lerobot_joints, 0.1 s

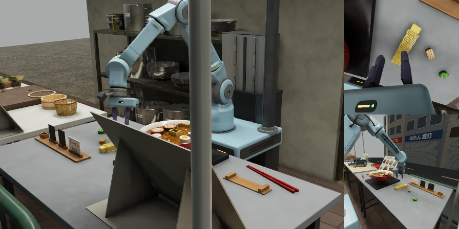R joints -7 26 -23 111 28 44 93, 561 -48 108, 27 17 -95, 54 -84 0, 37. Torso joints 450. Base. Camera 1309 1106 540, -64 -72 -29, -74 67 -3
{"j1.pos": -7.1, "j2.pos": 25.9, "j3.pos": -22.6, "j4.pos": 111.3, "j5.pos": 27.9, "j6.pos": 43.5, "j7.pos": 93.4, "grip.pos": 51, "t1.pos": 449.6, "forward.pos": 0.0, "left.pos": 0.0, "turn_left.pos": 0.0}

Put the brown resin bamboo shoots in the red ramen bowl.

{"j1.pos": 3.2, "j2.pos": 29.7, "j3.pos": -19.0, "j4.pos": 108.3, "j5.pos": 28.4, "j6.pos": 46.8, "j7.pos": 78.9, "grip.pos": 51, "t1.pos": 449.6, "forward.pos": 0.0, "left.pos": 0.0, "turn_left.pos": 0.0}
